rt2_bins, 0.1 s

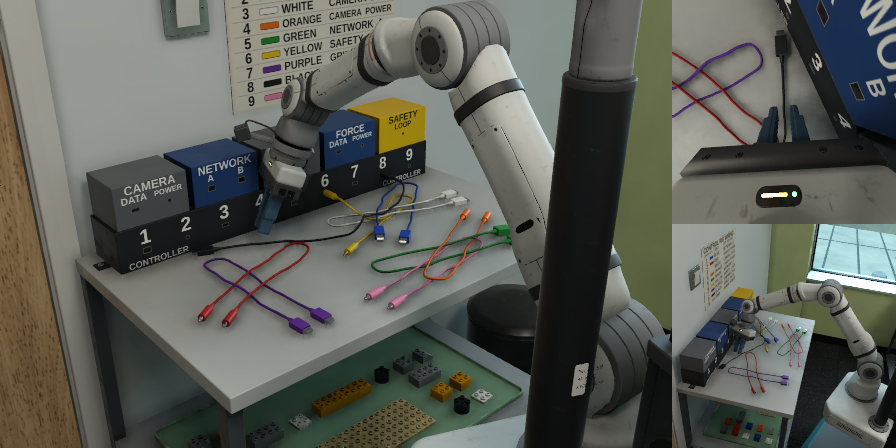R 620 280 41, 0 38 -92, 100 1 0, 16. Camera -541 491 574, 87 -26 -42, -29 -96 -2

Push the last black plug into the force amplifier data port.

0 128 128 124 128 128 128 219
